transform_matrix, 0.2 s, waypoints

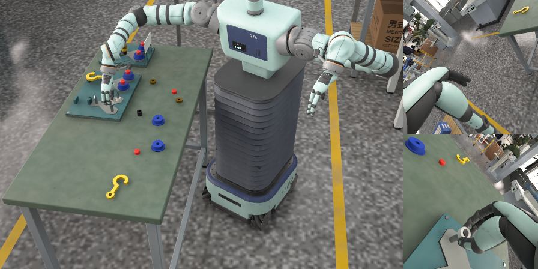R 567 -382 870, 0 0 -100, 94 33 0, 13, tips 12 25 104, 18 52 105, 3 48 105. L 392 427 1088, 0 0 -100, -100 0 0, 81, tips 13 10 103, 18 -89 104, 3 -89 105. Base. Camera 1575 824 2022, -60 -44 -66, -58 82 -2
right matrix: -0.334 0.943 0.002 0.567 0.943 0.334 0.002 -0.382 0.001 0.003 -1.000 0.870; gripper: 0.013; thumb: 0.012 0.025 0.104; index: 0.018 0.052 0.105; middle: 0.003 0.048 0.105
left matrix: -0.001 -1.000 -0.002 0.392 -1.000 0.001 0.000 0.427 0.000 0.002 -1.000 1.088; gripper: 0.081; thumb: 0.013 0.010 0.103; index: 0.018 -0.089 0.104; middle: 0.003 -0.089 0.105
base: 0.000 0.000 0.000

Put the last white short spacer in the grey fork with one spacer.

right matrix: -0.334 0.943 0.003 0.567 0.943 0.334 0.001 -0.382 0.000 0.003 -1.000 0.859; gripper: 0.000; thumb: 0.014 0.034 0.102; index: 0.018 0.044 0.103; middle: 0.003 0.046 0.104
left matrix: -0.001 -1.000 -0.002 0.392 -1.000 0.001 -0.001 0.427 0.002 0.002 -1.000 1.088
